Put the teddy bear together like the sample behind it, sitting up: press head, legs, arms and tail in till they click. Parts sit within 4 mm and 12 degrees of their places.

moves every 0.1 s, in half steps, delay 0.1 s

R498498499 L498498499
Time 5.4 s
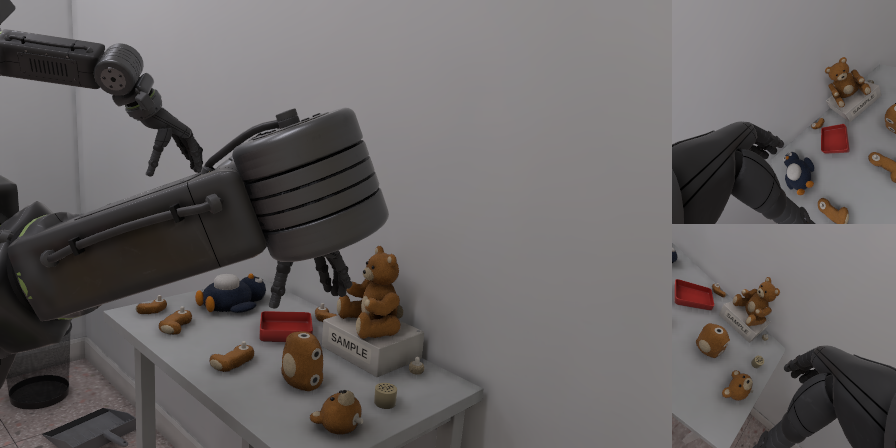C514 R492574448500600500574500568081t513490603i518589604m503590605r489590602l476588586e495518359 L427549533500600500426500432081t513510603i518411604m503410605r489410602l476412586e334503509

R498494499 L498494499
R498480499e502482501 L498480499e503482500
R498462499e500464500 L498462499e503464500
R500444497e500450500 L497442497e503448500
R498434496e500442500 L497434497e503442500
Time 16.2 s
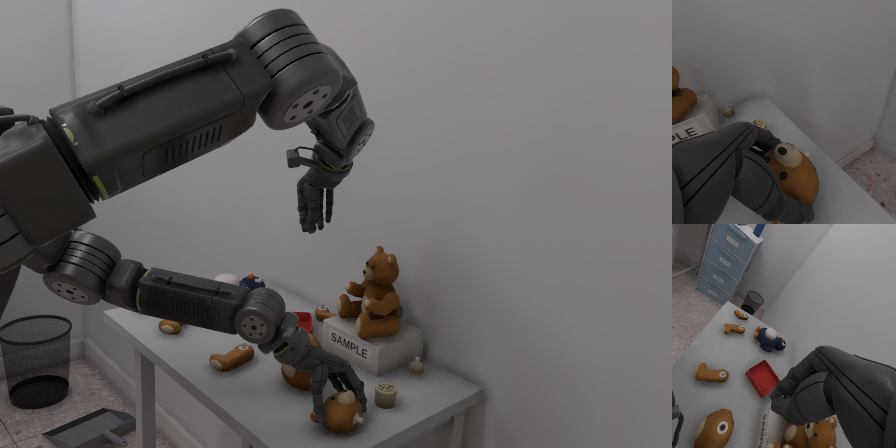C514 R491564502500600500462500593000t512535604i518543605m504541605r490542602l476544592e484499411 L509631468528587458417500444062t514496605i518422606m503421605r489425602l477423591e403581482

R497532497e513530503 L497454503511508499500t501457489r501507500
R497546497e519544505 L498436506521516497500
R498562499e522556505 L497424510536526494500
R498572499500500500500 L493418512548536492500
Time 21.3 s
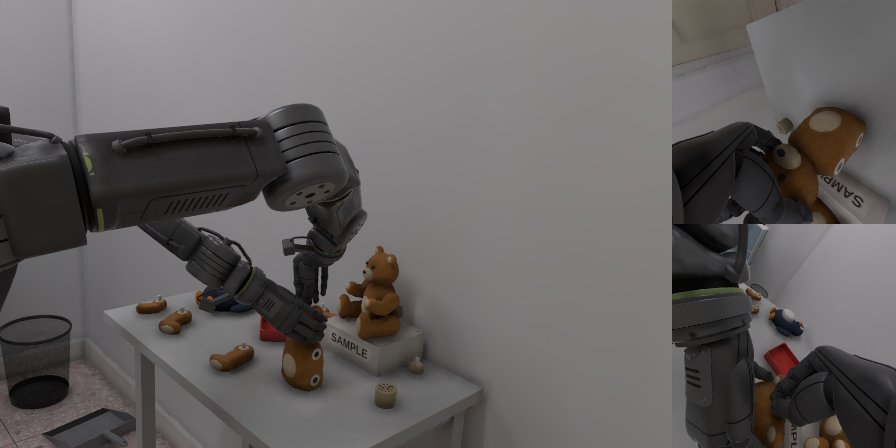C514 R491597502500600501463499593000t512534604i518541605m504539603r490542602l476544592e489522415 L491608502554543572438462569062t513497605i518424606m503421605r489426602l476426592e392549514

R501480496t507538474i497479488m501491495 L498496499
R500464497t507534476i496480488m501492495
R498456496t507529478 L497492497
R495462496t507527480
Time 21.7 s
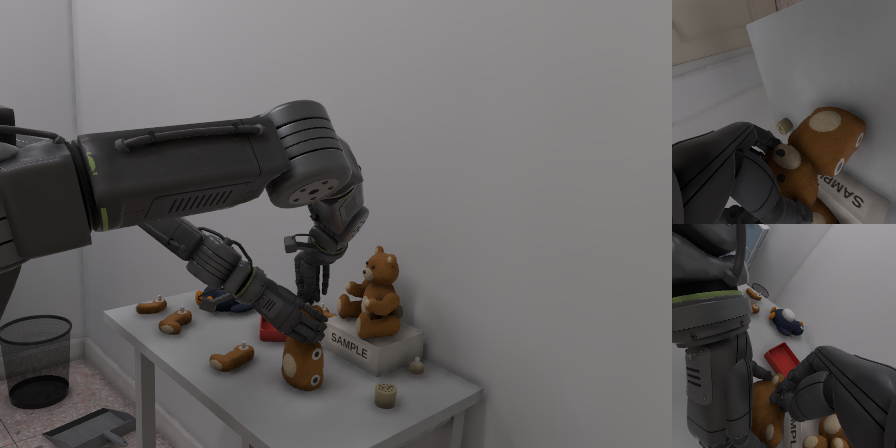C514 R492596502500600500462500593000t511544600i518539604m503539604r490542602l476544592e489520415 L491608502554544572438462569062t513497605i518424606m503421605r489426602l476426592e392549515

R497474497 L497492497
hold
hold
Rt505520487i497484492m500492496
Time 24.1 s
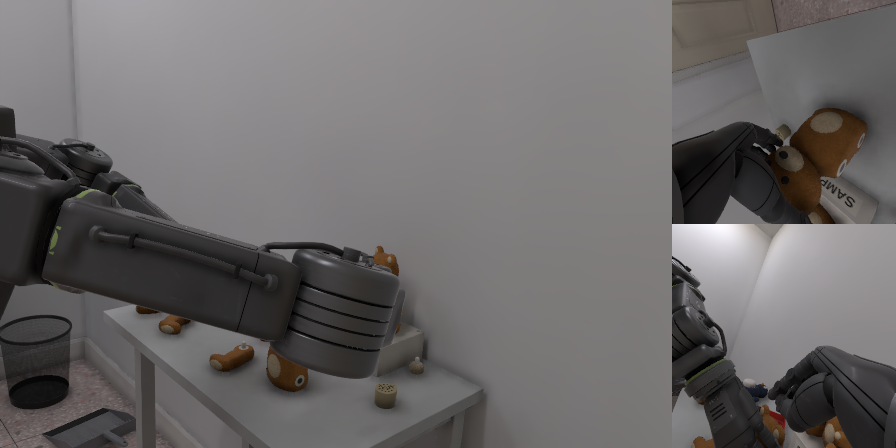C514 R488582481450566555506439579000t512540599i521542605m503539605r490542602l476544592e500549368 L484608500554543572439461569081t513515602i518408603m503407603r489411602l477415587e388549517

R506492435511546537500 L475482474t500495502m500501501r500504501l499500500
R504492439505544535500 L467476465496498502500t500489504i500505503m500506502r500510502l500507503
R503492440500542531500 L458472460490496502500t500486503i500510503m500511502l500511505
R503492440493540528500 L454472465482490506500t500488502i500511503m500512501r500511500l500505502e484480513
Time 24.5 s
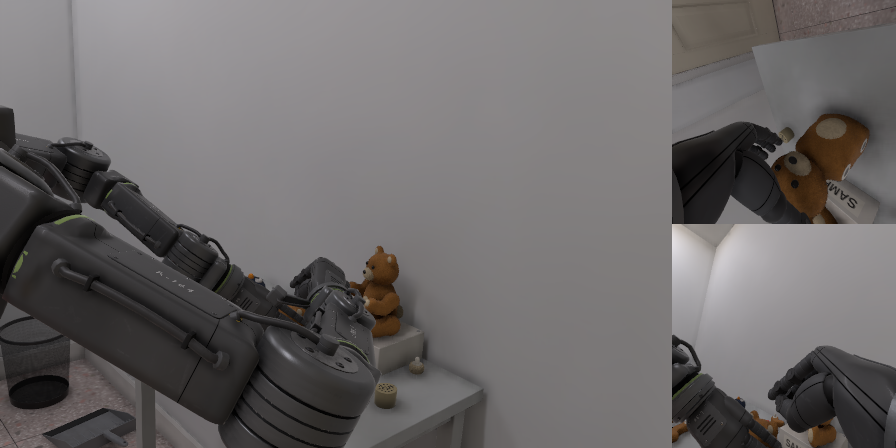C514 R490580471453551572539438568000t512540599i521542605m503539604r490542602l476544592e493559351 L481606496554544572439461569081t513512603i518408603m503408604r489413602l477417589e386549518

R502490437488538524500 L450474472474486510500t500491500i500509501m500511500r500512500l499504501
R503488430481536523500 L451480483467482512500t500491500i500510500m500511500r500505500
R504484423475534521500 L452486492460478514500t500497500i500509500m500505500r500504500
R506480417468530517500 L453492498455476514500t500496500i500504500m500505500
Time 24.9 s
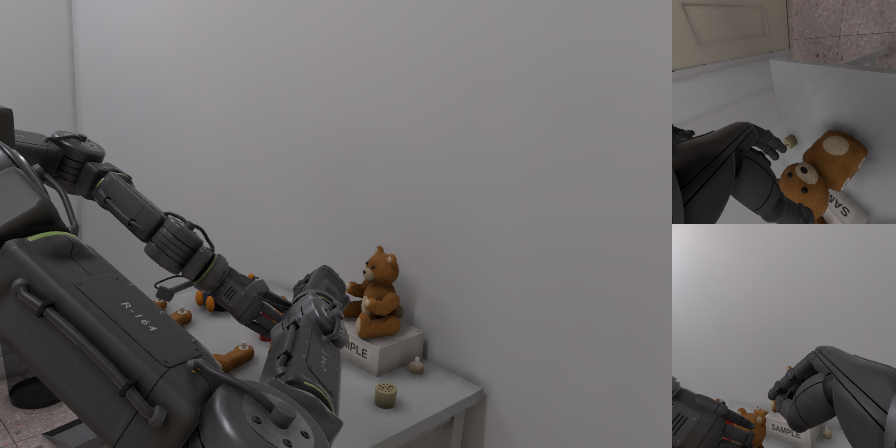C514 R491579461463549579561449561000t512539599i521542605m503539604r490542602l476544592e485564339 L474602491547554569436467570062t513497605i518422606m503423605r489426602l477428593e383546520

R507478413461524512500i501500500 L452496502453476516500t500499500m500501500
R508478418460514508500t497488504i501507502m499510503r499509502l498508502 L451504503450474516500t500486499i500506500m500504500
R508480424461506504500t496466505i502527503m497534504r498533503l495530500 L451510503450474516500t500499500i500502500m500501500
R506482435466500500500t495446498i501547498m499555497r498552495l497546491 L449516502450474516500
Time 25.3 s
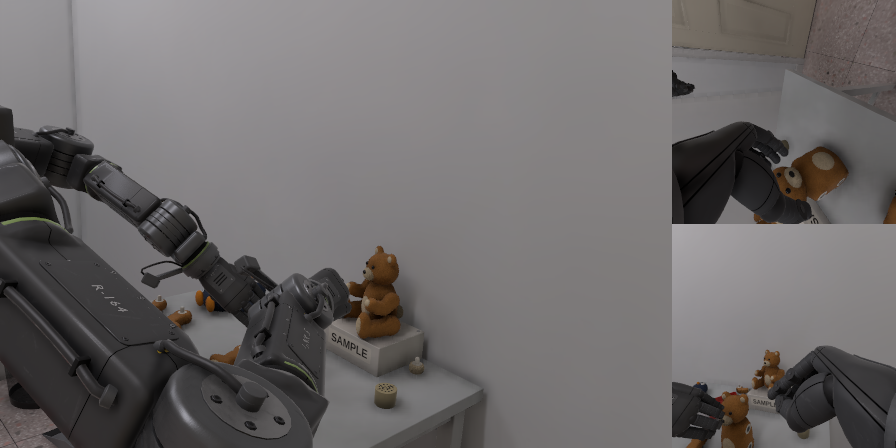C514 R493576448469561573573466559000t512538599i522543606m503540605r489544603l476545592e484552327 L466602491534574559430478568051t513492605i518428606m503428605r489427602l477429593e377544522

R504484444470494499500t499451492i500548492m501550491r500547491l501540487 L449522505450474516500
R504486454474492497500t502470491i499534490r502527490l505524488 L448528504450474516500
R503488461477490494500t504486494i496517493m502512494r502511494l503511492 L449536505449474518500
R502490466479488493500t502495498i496509495l502505495 L451542503452474517500
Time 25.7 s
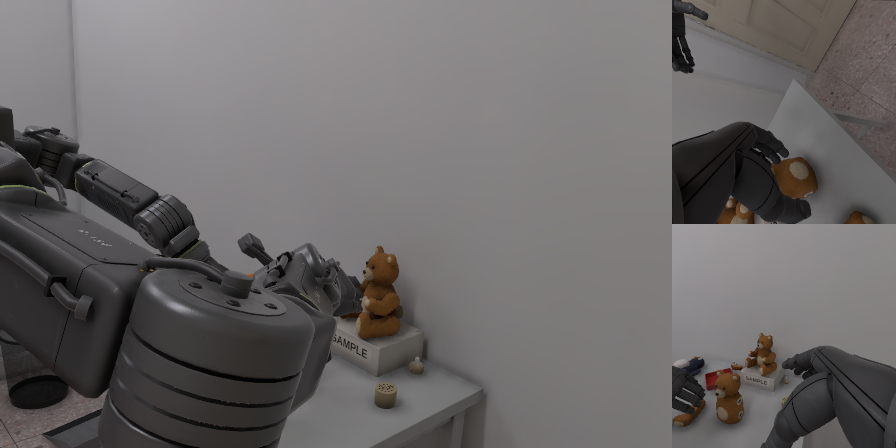C514 R494574438469573561572477565081t510481598i522594602m502598600r488598597l474593582e483536322 L458606491519590540422489561052t513493605i518429606m503428605r489427602l477429593e370545524

R501492470481486495500t501498499r500502499 L452546505452476517500
R503492471482484493500i499501499 L453546503456476516500e465512502
R502492473482482493500i499500499 L458544504460478514500e467510502
R502490473482482493500t499501499 L465538502468482510500
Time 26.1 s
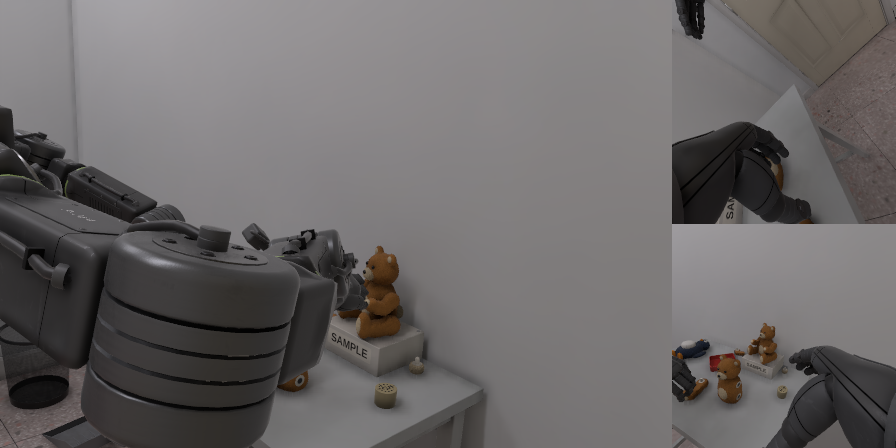C514 R495573433467580550567482572081t513476597i519602598m503602598r489602595l477596579e482530320 L450613490506598517415496552052t513493605i518429606m503428605r489427602l477429593e363547525

R500490474482484493500t500501500i499500499 L473532501475488508500
R499492479487486494500 L482520500483492504500
R498494483491488495500 L489512501
R498496490494492498500
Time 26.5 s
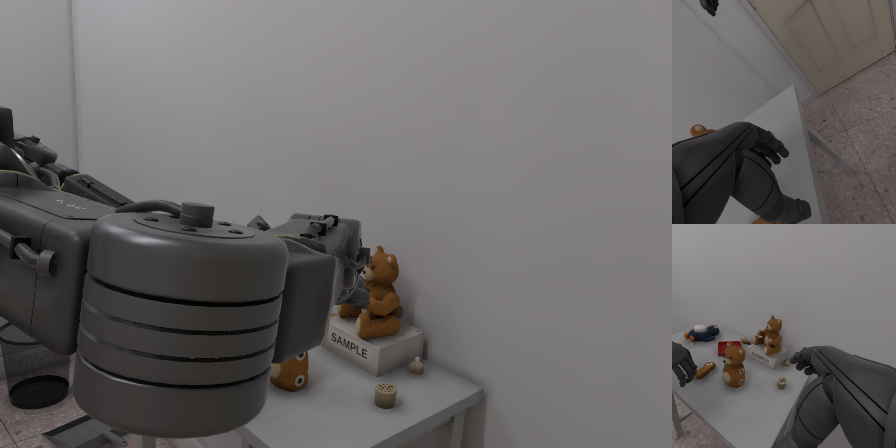C514 R496572428466585540560486579081t512478596i518601597m503602598r489602595l477596579e481527320 L446619490500600502411500545052t513493605i518429606m503428605r489427602l477429593e360549525

hold
hold
hold
hold
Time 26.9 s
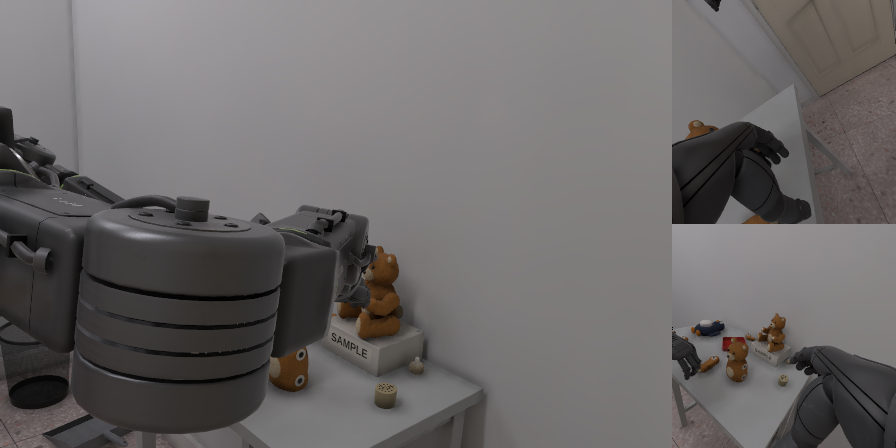C514 R496572427466587536557488582081t513478596i518601597m503602598r489602595l477597579e481527319 L445620490500600500410500544052t513493605i518429606m503428605r489427602l477429593e359549525

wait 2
B503504501
B508513505
B516525509
B522536513
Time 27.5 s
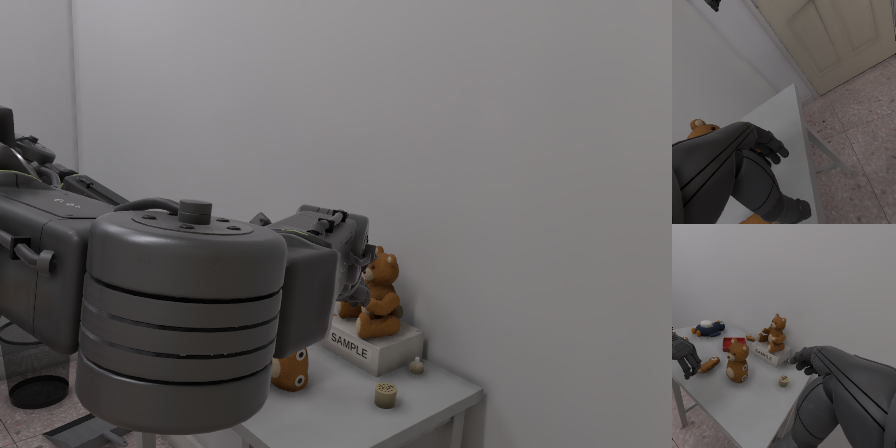C514 R495572429466586537556488582081t513478596i518601597m503602598r489602595l477597579e481527323 L445619492500600501410500544052t513493605i518429606m503428605r489427602l477429593e358549527

R495498512 B528545516
B532551519
B533554520
B533553519
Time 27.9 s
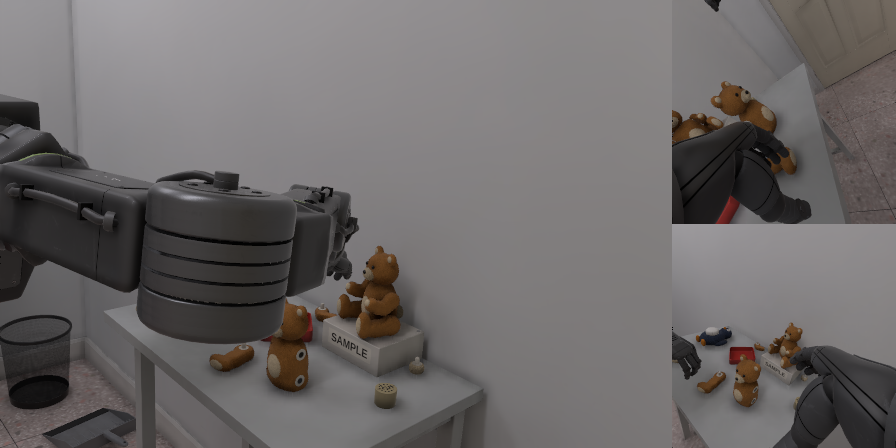C514 R490572456464587535552488584081t513478596i518601597m503602598r489602595l477597578e481528348 L436620517500600500408500540052t513493605i518429606m503428605r489427602l477429593e348549547

L498496496500500500500 B531550518
B527544516
B522535513
L499498494 B516524509
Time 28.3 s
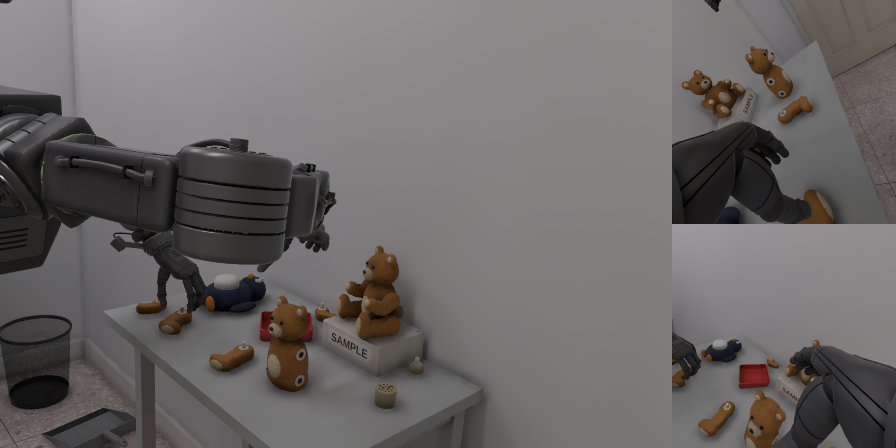C514 R481572487462587532548488587081t513478596i518601597m503602598r489602595l476598578e478527378 L424620545500600500406500535052t513493605i518429606m503428605r489427602l477429593e335549569

B508513505
hold
hold
hold
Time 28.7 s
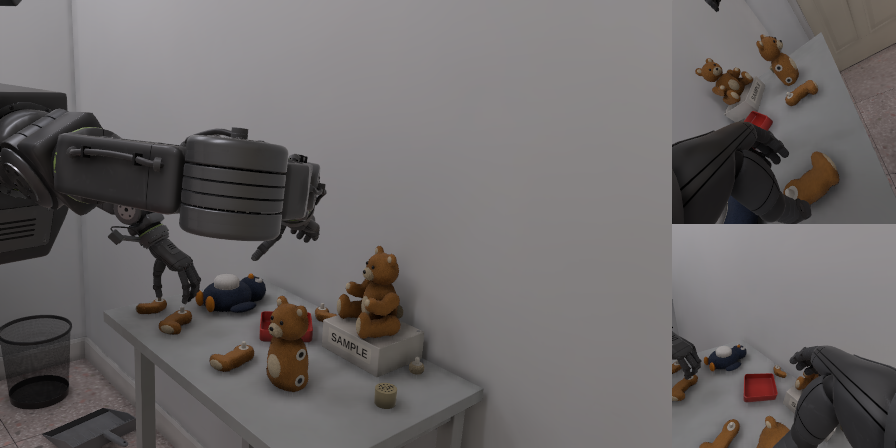C514 R478572497462587532546488588081t513478596i518601597m503602598r489602595l476598578e477526388 L420620554500600500406500533052t513493605i518429606m503428605r489427602l477429593e331549577

hold
hold
hold
hold
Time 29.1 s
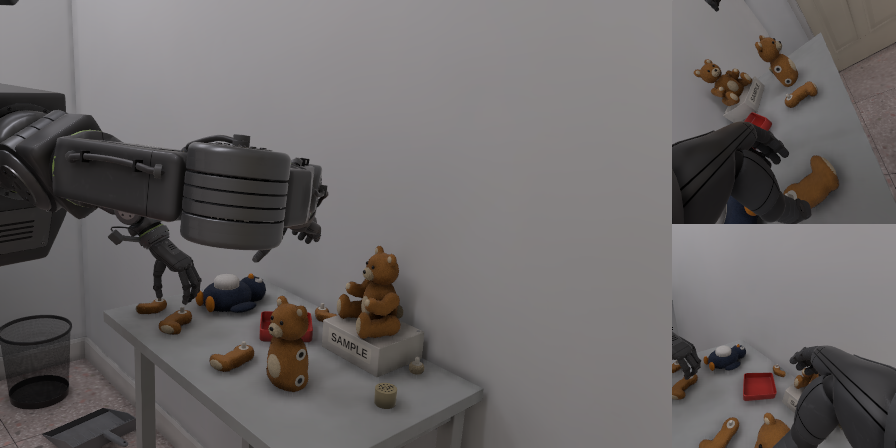C514 R479572496462587532546488588081t513478596i518601597m503602598r489602595l476598578e477527388 L421620553500600500406500533052t513493605i518429606m503428605r489427602l477429593e331549576

hold
hold
hold
hold
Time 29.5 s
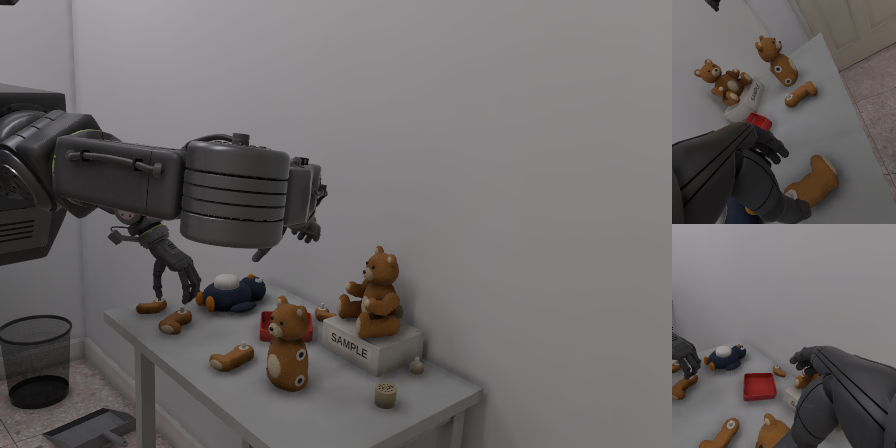C514 R479572496462587532546488588081t513478596i518601597m503602598r489602595l476598578e477527388 L421620553500600500406500533052t513493605i518429606m503428605r489427602l477429593e331549577

L498508499
L497516497
L495530496
L497540497
L497550497
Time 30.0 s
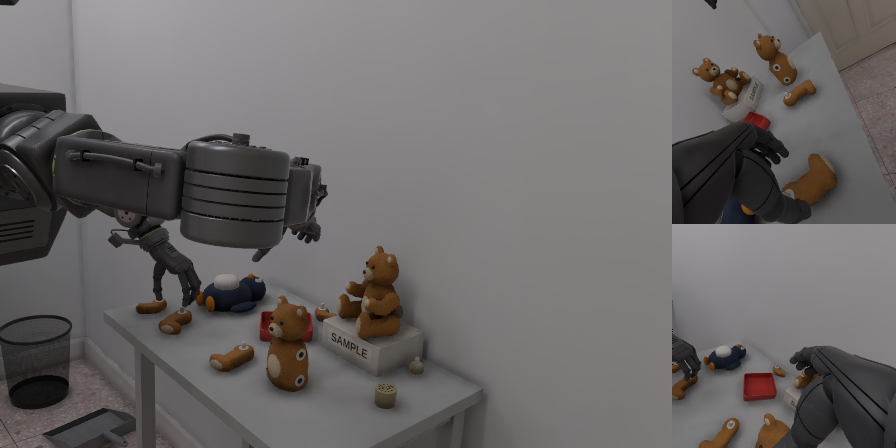C514 R479572496462587532546488588081t513478596i518601597m503602598r489602595l476598578e477527388 L421622553500600500406500533052t513493605i518429606m503428605r489427602l477429593e331550576

L497552497
L496546499
L497536497t500498500i500502500m500503500r500503500l500498499
L498524499t500493500i500508500m500508500r500509500l500504499
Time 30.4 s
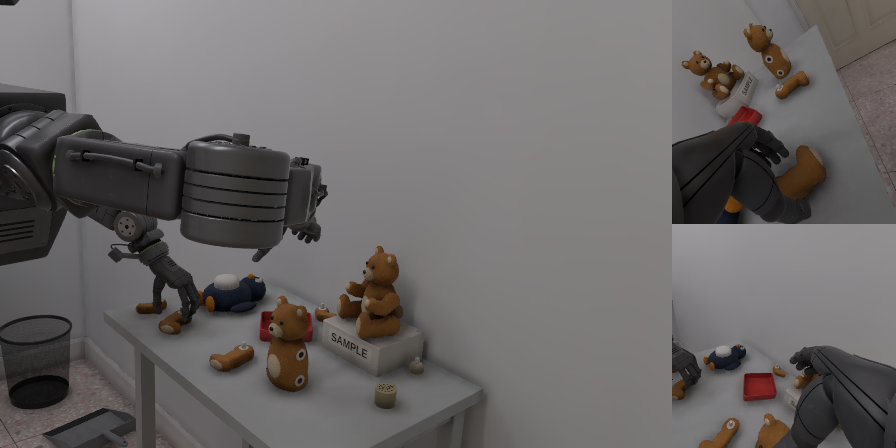C514 R479572496462587532546488588081t513478596i518601597m503602598r489602595l476598578e477527388 L420630553500600500406500533052t513493605i518429606m503428605r489427602l477429593e333554575

L498514499t500489500i500512500m500512500r500512500l499507499
Lt500489500i500512500m500512500r500512500
L497502500t500489500i500506500m500505500r500505500l499507499
Lt500501500i500505500m500505500r501500500l500504500
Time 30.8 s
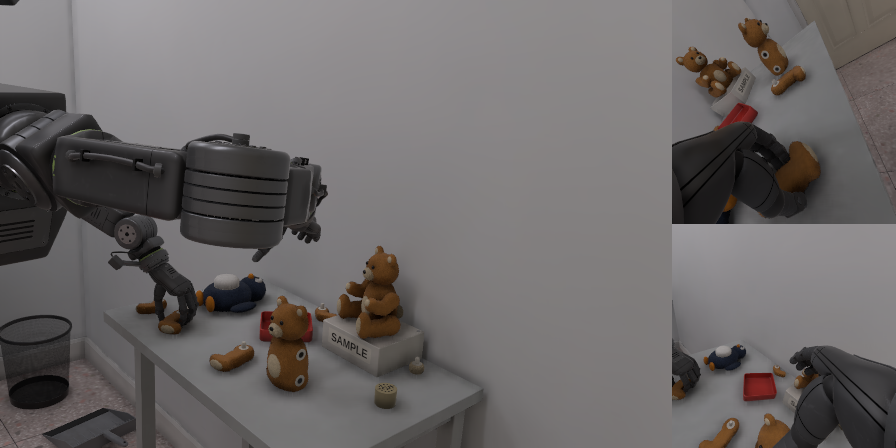C514 R479572496462587532546488588081t513478596i518601597m503602598r489602595l476598578e477527388 L420633552500600500406500533031t513484605i518440606m503440605r489439602l477436592e334556575

Lt500492498i500506499m500502499r501502500l500507500
Lt502475492i499514496m500506498r500504499l500506500
Lt504460482i499520492m501510496r500506499
Lt504459480i499522491m501511496r500506498
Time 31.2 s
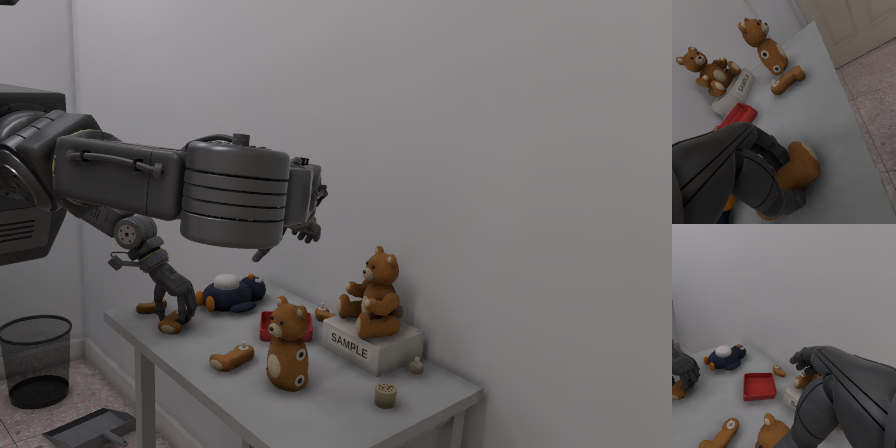C514 R479572496462587532546488588081t513478596i518601597m503602598r489602595l476598578e477527388 L420633553500600500406500533028t513482605i518443606m503442605r490440602l477443592e334556575

Lt504459480i499525490m501513495l500502500
Lm500514495l500503500
L499500502t503461481i502526490
Lt502463483i505525491m501512496r500502500
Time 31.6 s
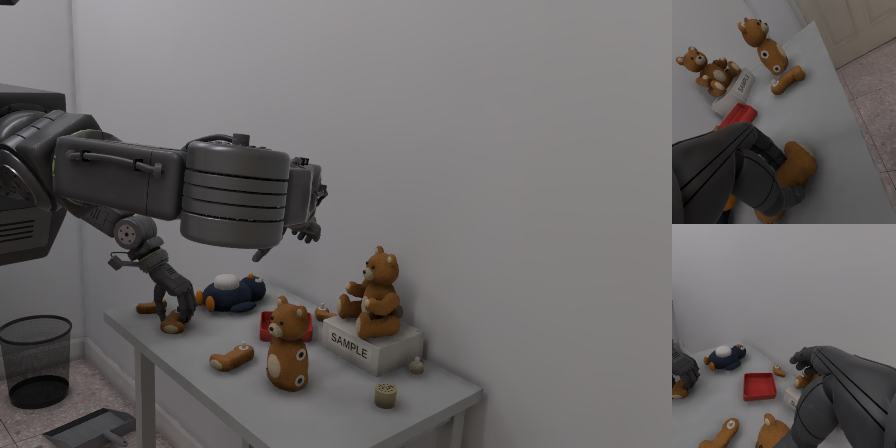C514 R479572496462587532546488588081t513478596i518601597m503602598r489602595l476598578e477527388 L420633553500600500406500533025t515480604i512442605m503443605r490444601l477446592e333556575

Lt500465484i505523492m502511496r500501501
Lt498468487i501521493m502510497r500501501
Lt497471489i497516494m500508497r500502500
Lt497475491i498515495m500507497l501501500
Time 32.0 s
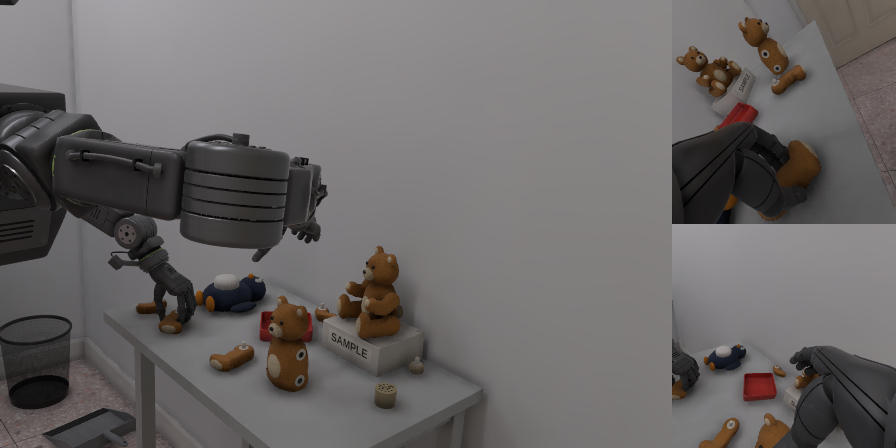C514 R479572496462587532546488588081t513478596i518601597m503602598r489602595l476598578e477527388 L420633553500600500406500533026t515481604i519443606m504443605r490442602l477447592e333556575

Lt497477493i499514496m500507498
R497502503500500503500 L497496500t498478494i499513496m500506498
R499506507500502510500 L497486500498498499500t498475493i500514496m500507498
R499516517499502523500 L497470500497496495500t499474492
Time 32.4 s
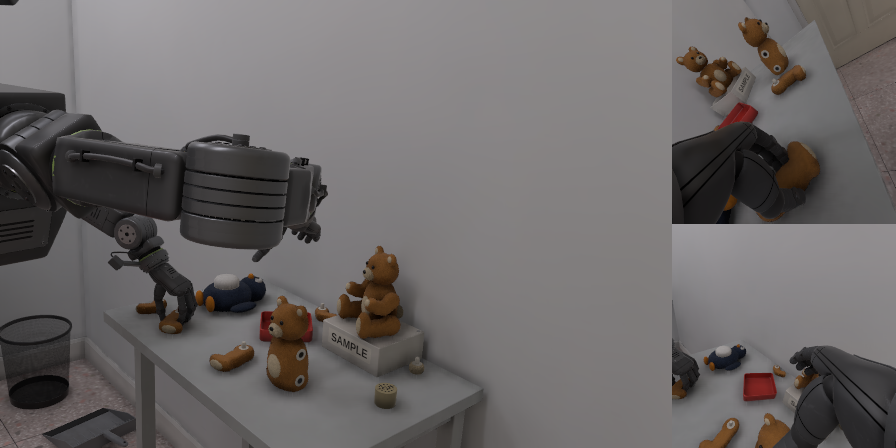C514 R479572496461587532546488588081t513478596i518601597m503602598r489602595l476598578e477527388 L420633553500600500406500533027t513482604i517443605m503443605r490442602l477447592e333556575

R497526532498502537500 L497456500493492489500
R493536546496500549500 L499446502489488478500
R488546562493498559500 L500440503484480469500t500473491i499515495m501508497
R476550576490492562500 L499442504479476459500
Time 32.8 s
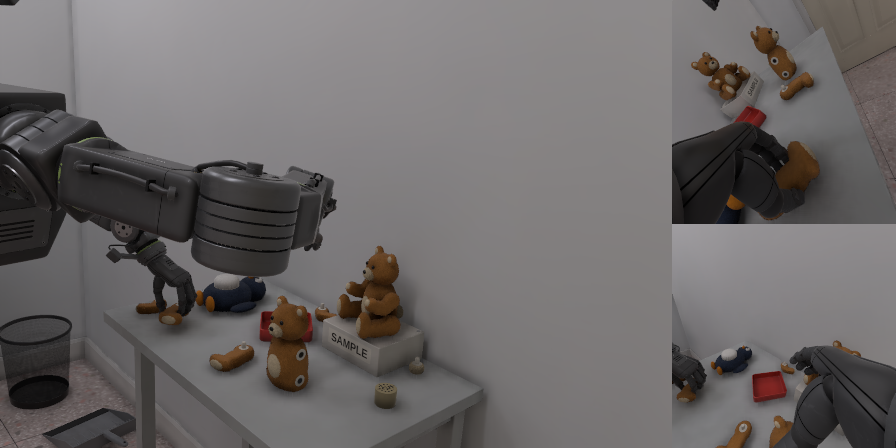C514 R478575500448579531548497588081t513478596i518601597m503602598r489602595l476598578e480536392 L420627553505600497405506529027t512482605i518443606m503442606r490442602l477448592e330555575

R465552590489484558500 L499448504474472453500t501472491
R452552600488478552500 L499454504473470452500t501472490
R441550607486472545500 L497460503474470453500
R431546612485470537500 L499464502477472455500
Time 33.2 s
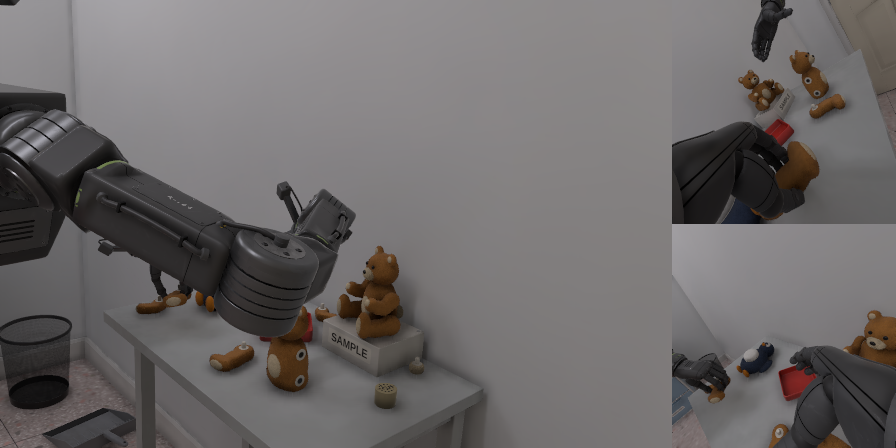C514 R473583513423559523540517590081t513478596i518601597m503602598r489602595l476598578e483556408 L422619554529595488406530514027t512482605i518443605m503442606r490441602l477448592e319556573

R424544614486468530500 L499468502479476459500t502471490i500516495m500509496
R419540615487468523500 L499472502479478462500
R416538615487468515500e474532660 L499474502481478464500l499500500
R414534614488470511500e467516660 L497474500481478464500t501472490i499515495m501508497
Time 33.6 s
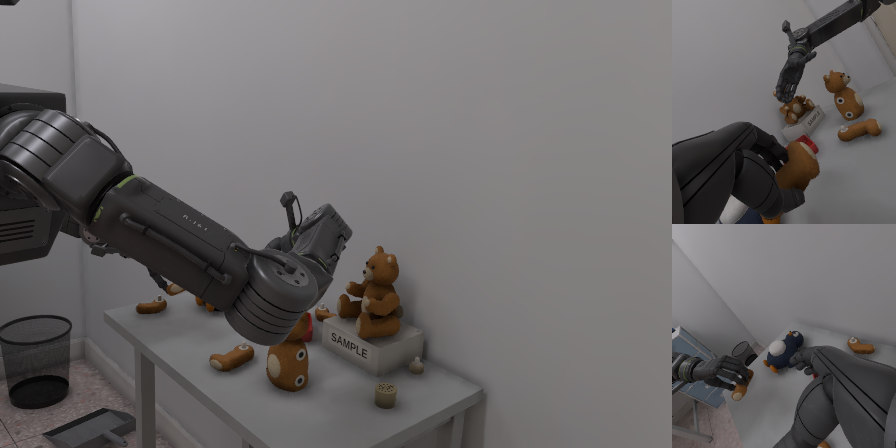C514 R462590531410544504519531593081t513478596i518601597m503602598r489602595l476598578e482569433 L423613554551584482414551496026t513482605i518443605m503443605r490441602l477448592e310565566

R413532612491472505500 L497474500479476462500
R416528605492476501500 L499474502479476462500
R424526593494480498500 L500474500481476464500
R438520576495484496500 L500478500484480469500
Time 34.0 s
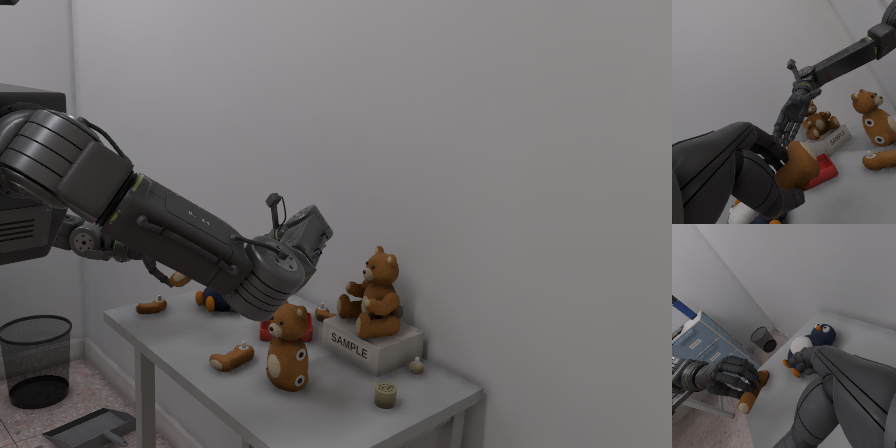C514 R449596548409539486502537593081t513478596i518601597m503602598r489602595l476598578e476571458 L423608554569570481427566480026t513482604i518443605m504442605r490441602l476448592e304574557

R453514554497488497500e466484579 L500482500488484474500
R469508534e479484550 L501488498491488482500
L501492498t502472490i499516495m500509497l501500500
hold
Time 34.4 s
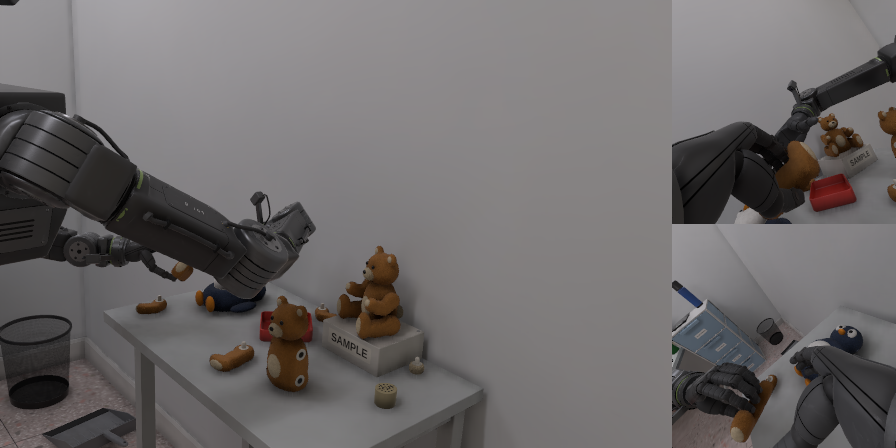C514 R440598558411539478494539592081t513478596i518601597m503602598r489602595l476598578e469570472 L423605555580557483440574468026t513482604i518443605m504442605r490441602l476448592e303582549

R498500499501500498500
hold
R500498497
hold
Lt502473491i499515495
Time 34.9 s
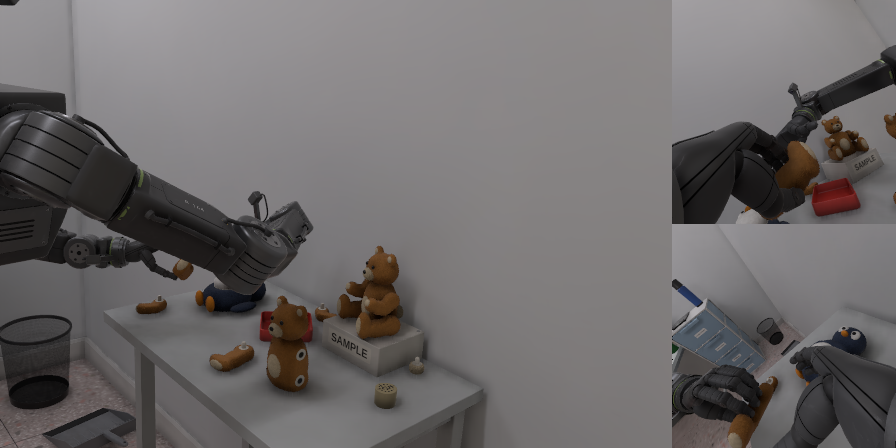C514 R439599559411540478494539592081t513478596i518601597m503602598r489602595l476598578e469569473 L424604555581556484442574466026t513482604i518443606m504442605r490441602l477448592e303583548

hold
R503498497 L501498496
hold
R503498497
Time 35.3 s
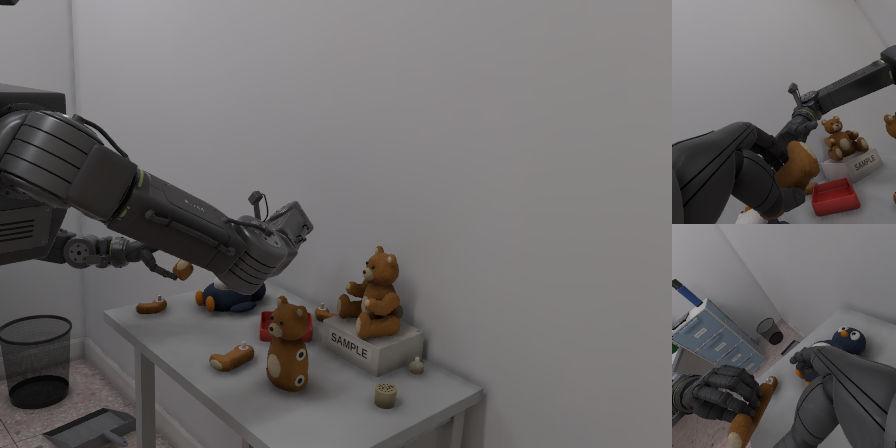C514 R440599559411540478495539592081t513478596i518601597m503602598r489602595l476598578e469569473 L424604555581556484442574466026t513482604i518443606m504442605r490441602l477448592e303583548

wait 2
R494502498497500500500
R488506495493500502500
R477512494489498501500e497494510
R468516492486498501500e500490513
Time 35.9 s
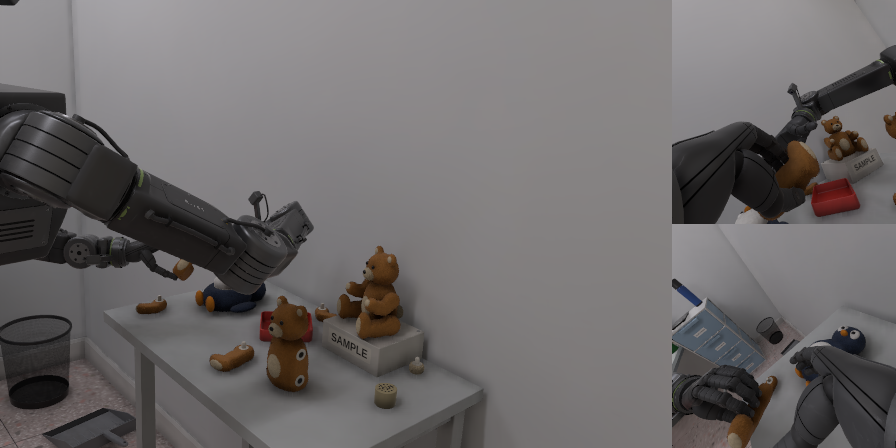C514 R439599559411540477494540591081t513478596i518601597m503602598r489602595l476598578e469569473 L424604555581556484442574466026t513482604i518443606m504442605r490441602l477448592e303583548

R459520490484498500500
R455520489484498500500
R455520486489498501500
R457518486t500501502i500496503m500497502r500497502l500497502
